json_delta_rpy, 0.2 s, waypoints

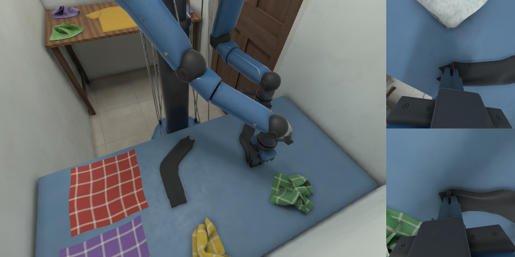R 494 147 764, 0 0 -100, -100 3 0, 4. L 305 260 764, 0 0 -100, 51 -86 0, 4. Base. Camera 736 -228 1444, -56 23 -79, 36 93 2

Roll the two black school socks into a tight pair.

{"right": {"position": {"x": -1.2, "y": -1.4, "z": -3.3}, "rotation": {"roll": -0.2, "pitch": 0.1, "yaw": 0.0}, "grip": 0.08}, "left": {"position": {"x": -0.6, "y": 0.9, "z": -2.2}, "rotation": {"roll": 0.1, "pitch": 0.0, "yaw": 0.0}, "grip": 0.08}, "base": {"forward": 0.0, "left": 0.4, "turn_left": 0.0}}
